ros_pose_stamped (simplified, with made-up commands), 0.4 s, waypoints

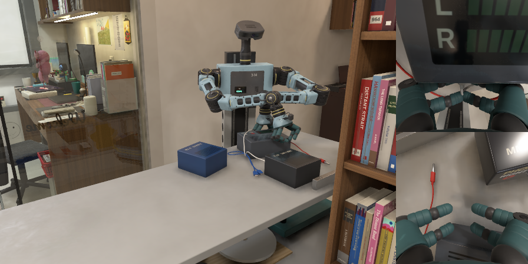R 593 91 76, 35 29 -89, 32 -93 -18, 26, tips 19 -21 109, 19 21 109, -19 21 109, -19 -21 109. L 352 43 24, 0 0 -100, 21 -98 0, 6, tips 19 11 107, 19 -11 107, -19 -4 107, -19 6 108. Base. Camera 1893 -429 559, -95 7 -30, 8 100 -2
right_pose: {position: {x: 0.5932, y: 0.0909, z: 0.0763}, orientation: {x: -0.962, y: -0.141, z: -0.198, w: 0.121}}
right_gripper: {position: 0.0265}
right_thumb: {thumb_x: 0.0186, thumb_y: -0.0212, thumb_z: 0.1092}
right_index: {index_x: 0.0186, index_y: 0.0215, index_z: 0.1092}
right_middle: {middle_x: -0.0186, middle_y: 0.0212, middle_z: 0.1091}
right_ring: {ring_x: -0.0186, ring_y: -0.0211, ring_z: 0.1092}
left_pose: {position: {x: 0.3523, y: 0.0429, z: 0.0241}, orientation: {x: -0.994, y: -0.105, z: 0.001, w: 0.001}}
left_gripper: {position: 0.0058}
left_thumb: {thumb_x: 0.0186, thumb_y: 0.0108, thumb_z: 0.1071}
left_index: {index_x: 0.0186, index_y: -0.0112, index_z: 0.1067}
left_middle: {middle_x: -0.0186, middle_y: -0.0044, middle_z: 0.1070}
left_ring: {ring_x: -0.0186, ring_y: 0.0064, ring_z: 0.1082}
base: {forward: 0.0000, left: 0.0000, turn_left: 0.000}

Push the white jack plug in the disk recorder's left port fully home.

right_pose: {position: {x: 0.5594, y: 0.0750, z: 0.0983}, orientation: {x: -0.970, y: -0.112, z: -0.210, w: 0.050}}
right_gripper: {position: 0.0264}
right_thumb: {thumb_x: 0.0186, thumb_y: -0.0215, thumb_z: 0.1093}
right_index: {index_x: 0.0186, index_y: 0.0216, index_z: 0.1094}
right_middle: {middle_x: -0.0186, middle_y: 0.0212, middle_z: 0.1095}
right_ring: {ring_x: -0.0186, ring_y: -0.0213, ring_z: 0.1097}
left_pose: {position: {x: 0.3534, y: 0.0428, z: 0.0256}, orientation: {x: -0.994, y: -0.106, z: 0.001, w: 0.001}}
left_gripper: {position: 0.0000}
left_thumb: {thumb_x: 0.0186, thumb_y: -0.0068, thumb_z: 0.0896}
left_index: {index_x: 0.0186, index_y: 0.0122, index_z: 0.0790}
left_middle: {middle_x: -0.0186, middle_y: 0.0186, middle_z: 0.0780}
left_ring: {ring_x: -0.0186, ring_y: -0.0174, ring_z: 0.0772}
base: {forward: 0.0000, left: 0.0001, turn_left: 0.000}
